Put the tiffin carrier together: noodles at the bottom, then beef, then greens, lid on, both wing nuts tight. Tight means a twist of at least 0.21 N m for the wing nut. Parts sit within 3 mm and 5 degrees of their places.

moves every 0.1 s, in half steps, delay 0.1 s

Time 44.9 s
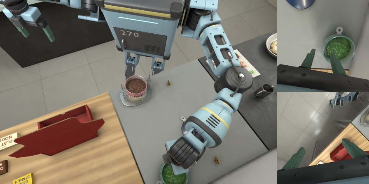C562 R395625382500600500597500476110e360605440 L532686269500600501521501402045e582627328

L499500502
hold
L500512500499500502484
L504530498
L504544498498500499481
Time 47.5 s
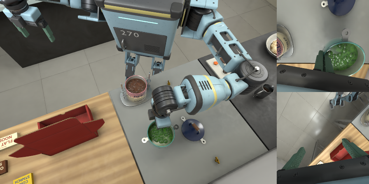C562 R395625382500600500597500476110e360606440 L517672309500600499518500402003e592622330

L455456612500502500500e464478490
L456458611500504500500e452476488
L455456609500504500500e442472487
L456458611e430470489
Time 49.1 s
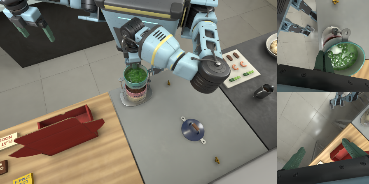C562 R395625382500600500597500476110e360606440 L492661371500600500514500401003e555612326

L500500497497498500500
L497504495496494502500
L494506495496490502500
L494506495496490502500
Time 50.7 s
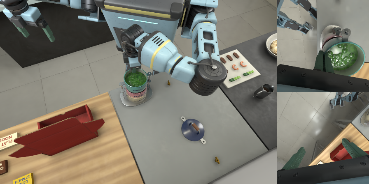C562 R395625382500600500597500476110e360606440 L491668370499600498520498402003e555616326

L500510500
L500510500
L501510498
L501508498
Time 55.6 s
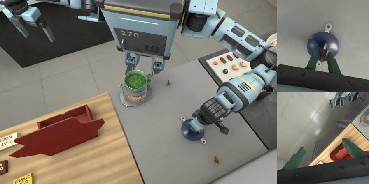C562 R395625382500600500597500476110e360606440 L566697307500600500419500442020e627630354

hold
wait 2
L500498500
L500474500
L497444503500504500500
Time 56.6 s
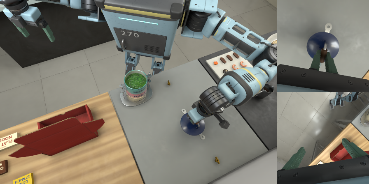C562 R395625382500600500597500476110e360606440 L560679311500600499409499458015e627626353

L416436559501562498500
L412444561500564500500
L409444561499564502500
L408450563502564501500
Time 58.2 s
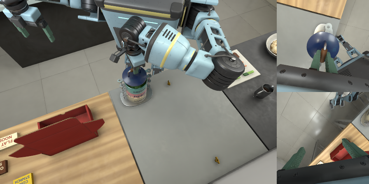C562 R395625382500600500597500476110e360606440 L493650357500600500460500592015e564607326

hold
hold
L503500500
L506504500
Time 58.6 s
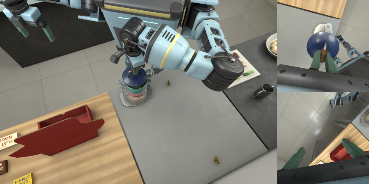C562 R395625382500600500597500476110e360605440 L493650357500600500461500592015e563608326

L507508501
L504508501
L502508501
L500510500
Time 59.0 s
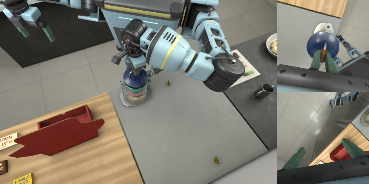C562 R395625382500600500597500476110e360606440 L494652357500600500460500592015e564609326

L500510500
L500508500
L500508500
L500510500
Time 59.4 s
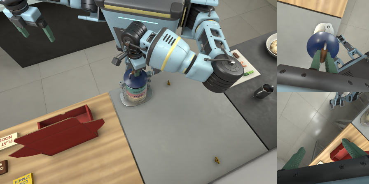C562 R395625382500600500597500476110e360606440 L494654357500600500460500592015e564610326

L500510500
L500510500
L500508500
L500506500
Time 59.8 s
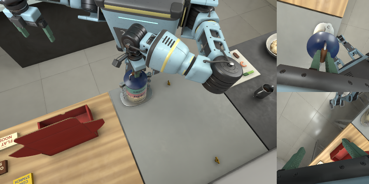C562 R395625382500600500597500476110e360606440 L494657357500600500460500592015e565612326

hold
L500500500
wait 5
L500500500500500500520
hold
hold
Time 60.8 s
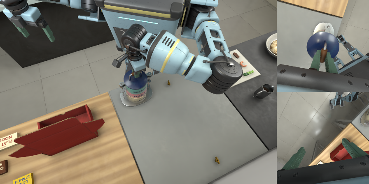C562 R395625382500600500597500476110e360606440 L494657357500600500460500592020e564612326

hold
hold
L501480498
L503450497500496500500
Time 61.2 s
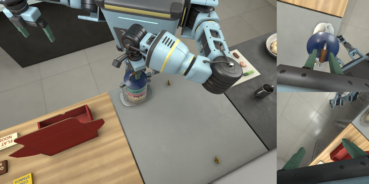C562 R395625382500600500597500476110e360606440 L494656357500600500460500592035e564612326

L521448479500470500500
L548466457500436500500
L565490440500414500500
L569508436500408500500e590496515
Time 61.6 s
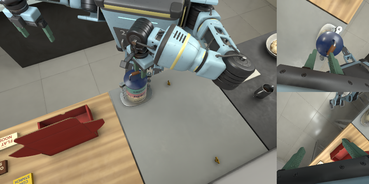C562 R395625382500600500597500476110e360606440 L501647351500600500433500575035e571607327

L568522437498406499500
L565526440498406499500
L565532440501404498500
L565532438500404500500e570514527
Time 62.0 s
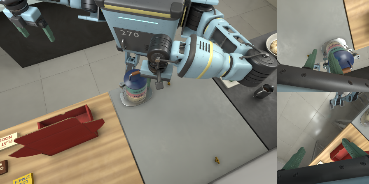C562 R395625382500600500597500476110e360605440 L516652337500600500401500513035e590609330

L565534438500404500500e566512528
L564532439498406499500e559514527
L565534438500406497500e551520526
L565532438500406500500e547516528
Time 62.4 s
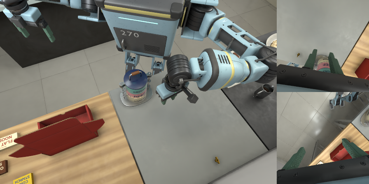C562 R395625382500600500597500476110e360606440 L530659323500600500417500444035e605612336

L567532439500406500500e544514528
L567532439498404499500e533514523
L564532439498406499500e531512522
L565534438500406500500e524512518
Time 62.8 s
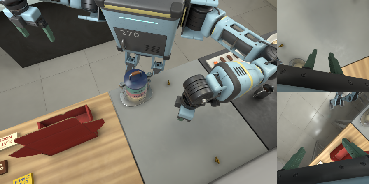C562 R395625382500600499597500476110e360605440 L545666309500600500475500403035e614616342

L565534438500404500500e521514516
L565530438498404499500e514510512
L565534438501406498500e509512508
L564532436500406500500e505510504
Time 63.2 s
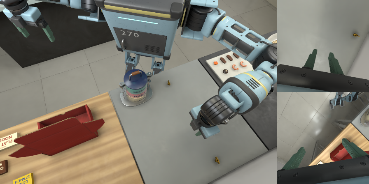C562 R395625382500600499597500476110e360606440 L559674296500600500545500411035e619618345

L565534438498404499500
L565530438498404499500
L565532438500406500500
L565532438500406500500
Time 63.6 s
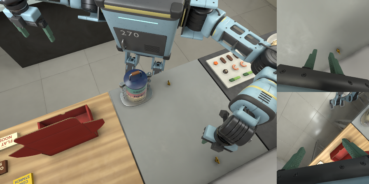C562 R395625382500600500597500476110e360606440 L574681282500600500593500463035e619621346

L560536444498416499500e482510484
L549542453498428499500e481510486
L530544468498454499500
L512542486500482500500
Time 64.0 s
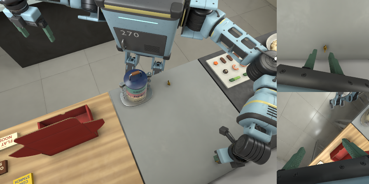C562 R395625382500600499597500476110e360605440 L586689271500600500598500521035e615624343

L501530498
hold
hold
hold
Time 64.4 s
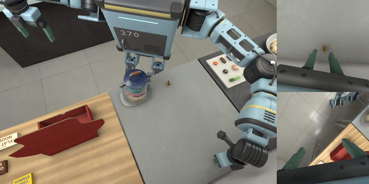C562 R395625382500600500597500476110e360605440 L586694270500600500597500524035e614627342

hold
L506516500500498500484
L508530499500496500481
L507532501
L503524500498498499500
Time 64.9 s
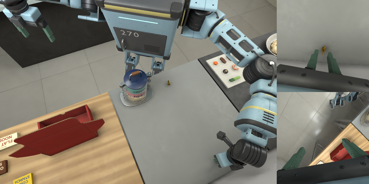C562 R395625382500600500597500476110e360605440 L587698270500600500597500526020e614628342

L503522500
L500520500
hold
L500504500500500500484
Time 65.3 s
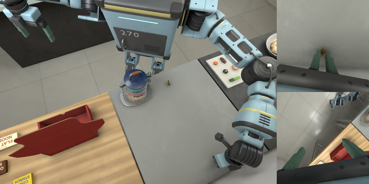C562 R395625382500600500597500476110e360605440 L588703270500600500596500527016e613630342

hold
hold
hold
hold
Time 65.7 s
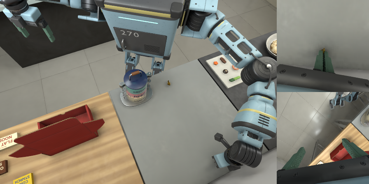C562 R395625382500600500597500476110e360605440 L588703270500600500596500527003e613630342

hold
L500496500
L497472500
L493448505
L466438524500494500500
L437440548500490500500e521470513
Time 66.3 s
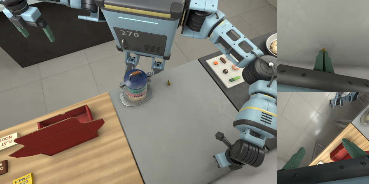C562 R395625382500600500597500476110e360605440 L587697270500600500596500527003e614628342

L416450562502488501500e516474512
L409460567502486501500e507482504
L404464567502486501500e497486497
L405464569503486500500e489488491
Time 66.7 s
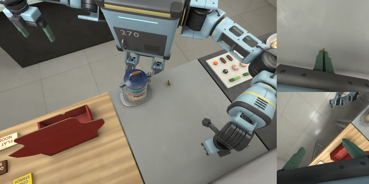C562 R395625382500600500597500476110e360605440 L571686282500600499594500535003e618623344

L407460567502484501500e482486484
L405466569502484501500
L405462566500486500500
L405462566501486498500
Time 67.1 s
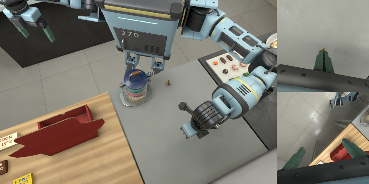C562 R395625382500600500597500476110e360606440 L550678297500600499589500546003e615620342

L407464567500486500500
L407462567502486501500e444478470
L407462567502486501500e437474469
L406464564500484500500e427476468
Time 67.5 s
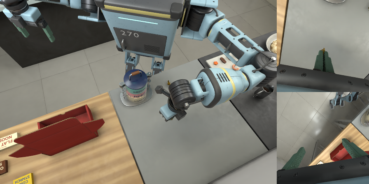C562 R395625382500600500597500476110e360605440 L530670312500600499584500555003e604617335

L407466567500484500500e420478470
L407462567502486501500e415474473
L406462564502486501500
L406464564500486500500
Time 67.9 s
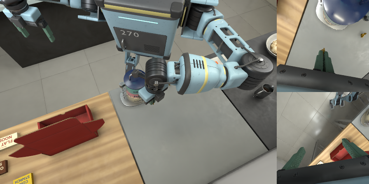C562 R395625382500600500597500476110e360605440 L509662327500600499577500564003e587611329

L406460564500484500500
L408464566500484500500
L415468561500486500500
L424472553502490501500
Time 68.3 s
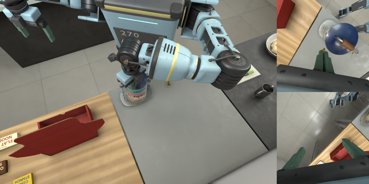C562 R395625382500600500597500476110e360606440 L489654341501600500569500572003e565605327

L450490536502492501500
L473510519
L490512505
L499506502
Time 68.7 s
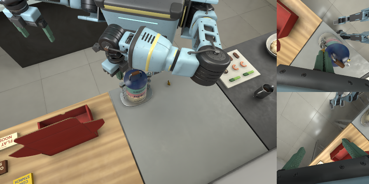C562 R395625382500600500597500476110e360606440 L477651350501600500565500576003e551603328

hold
hold
L504510498e506498500
L505518497
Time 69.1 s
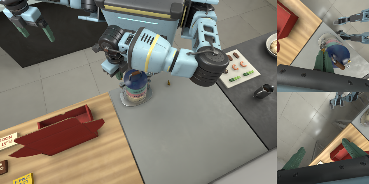C562 R395625382500600500597500476110e360606440 L477652350500600500565500576003e551603328

L504520498
L501522498
L500520497
L500516500
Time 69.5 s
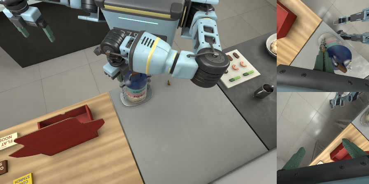C562 R395625382500600500597500476110e360606440 L478656350500600500565500576003e552605328

L500512500499500502500
L500512500
L500512500
L500512500
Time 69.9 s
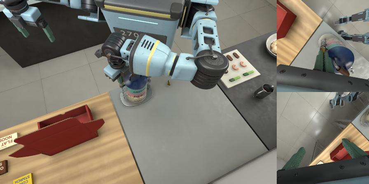C562 R395625382500600500597500476110e360606440 L478660349500600499565501576003e552607327

hold
hold
L500502500500548500500
L500502500500596500500
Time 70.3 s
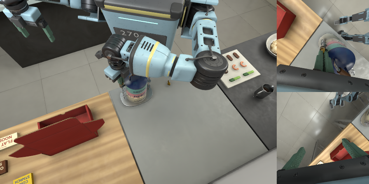C562 R395625382500600500597500476110e360606440 L477661349500600499565501576003e552607327

L500502500500616500500e497508500
L500502500500618500500
L500502500500618500500
L502502501500616500500
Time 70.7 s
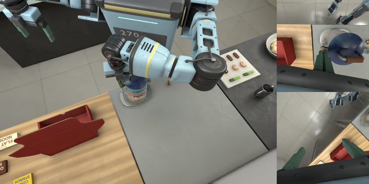C562 R395625382500600499597500476110e360605440 L477661349499600499600501508003e552610327

L502502501500616500500
L502502501500618500500e497508500
L502502501500618500500
L502502501498616499500
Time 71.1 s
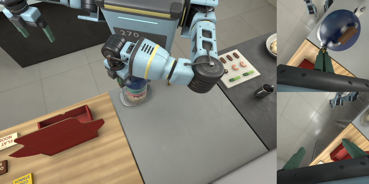C562 R395625382500600500597500476110e360605440 L477661349499600500570500428003e551613327

L503502500498616499500
L504502501500616500500e501506498
L504502501500618500500
L503502500500618500500
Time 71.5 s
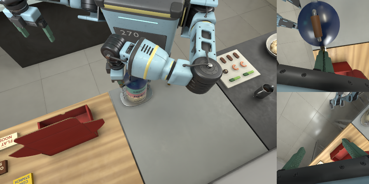C562 R395625382500600500597500476110e360606440 L477661350500600500490500400003e551614327

L504502498500616500500
L504502498500618500500e503504500
L504502498500618500500
L504502498500616500500
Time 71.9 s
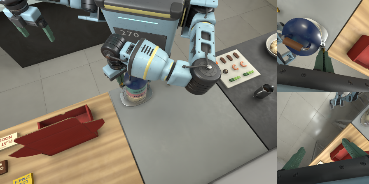C562 R395625382500600499597500476110e360606440 L477661350500600500417500444003e551616327

L503502497500616500500
L503502497500618500500e503504500
L503502497500618500500
L503502497500616500500
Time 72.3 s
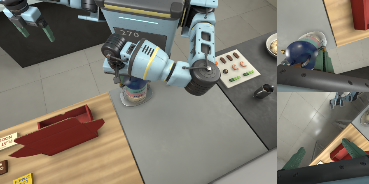C562 R395625382500600500597500476110e360605440 L477661350500600500404500528003e551617327

L501502496500616500500
L501502496500616500500e503502500
L501502496500616500500
L500502497500610500500
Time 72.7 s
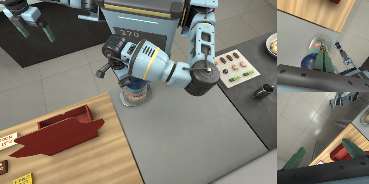C562 R395625382500600500597500476110e360605440 L478661350500600500460500591003e551618327

L500502497500570500500
hold
hold
L500502500500500500500
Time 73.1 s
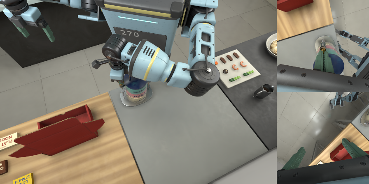C562 R395625382500600500597500476110e360605440 L478661350500600500511500599003e551619327

L500502500500500500532
hold
hold
hold
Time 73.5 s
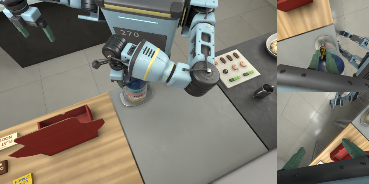C562 R395625382500600500597500476110e360605440 L478661350500600500511500599027e551619327

L500498500
hold
L498500499500492500500
L498500499500452500500
L499498502500408500500e500492500
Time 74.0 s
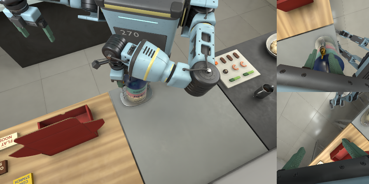C562 R395625382500600500597500476110e360605440 L478661350500600500509500600035e551619327

L499498502500388500500
L500498500500384500500
L500500500500384500500e501494498
L500500500500384500500
